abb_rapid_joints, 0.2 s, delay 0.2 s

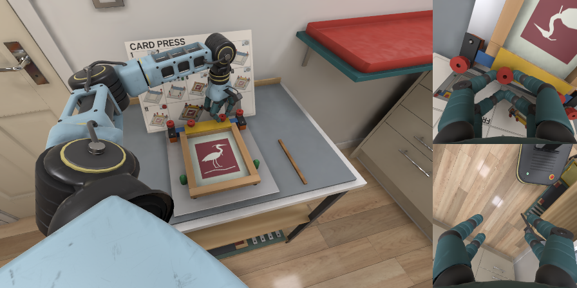R joints 142 91 -132 133 97 -98 -54, 336 -324 153, 0 0 -100, -13 99 0, 70, tips 19 -43 131, 19 43 131, -19 43 131, -19 -43 131. L joints 58 72 -56 93 -99 94 -165, 468 425 82, 0 0 -100, -100 5 0, 20, tips 19 18 131, 19 -18 131, -19 -7 127, -19 5 127. Torso joints 639. Base. Head 46 50. Camera 106 56 535, 44 47 -77, 72 -69 0
T_ROB_R: MoveAbsJ [142.0,90.8,-131.9,133.3,96.8,-97.7,-54.1], vmax, fine, tool0;
T_ROB_R: g_MoveTo 70.1;
T_ROB_R: Set_thumb [18.6,-43.0,131.3];
T_ROB_R: Set_index [18.6,43.3,131.0];
T_ROB_R: Set_middle [-18.6,43.3,131.0];
T_ROB_R: Set_ring [-18.6,-43.3,131.0];
T_ROB_L: MoveAbsJ [58.3,72.1,-55.6,92.8,-99.1,94.5,-165.3], vmax, fine, tool0;
T_ROB_L: g_MoveTo 20.0;
T_ROB_L: Set_thumb [19.1,17.9,130.6];
T_ROB_L: Set_index [18.6,-18.3,131.2];
T_ROB_L: Set_middle [-18.6,-6.6,127.3];
T_ROB_L: Set_ring [-18.6,4.9,127.2];
Set_torso [639.0];
Set_base [0.0,0.0,0.0];
Set_head [46.5,49.9];

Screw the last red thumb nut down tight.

T_ROB_R: g_MoveTo 69.9;
T_ROB_R: Set_thumb [18.6,-43.2,131.3];
T_ROB_R: Set_index [18.6,42.9,130.7];
T_ROB_R: Set_middle [-18.6,42.9,130.7];
T_ROB_R: Set_ring [-18.6,-42.8,130.7];
T_ROB_L: MoveAbsJ [56.5,74.2,-54.4,95.9,-98.2,94.0,-130.8], vmax, fine, tool0;
T_ROB_L: g_MoveTo 34.6;
T_ROB_L: Set_thumb [19.0,25.9,130.6];
T_ROB_L: Set_index [18.6,-25.4,131.4];
T_ROB_L: Set_middle [-18.6,-20.4,129.5];
T_ROB_L: Set_ring [-18.6,19.9,129.3];
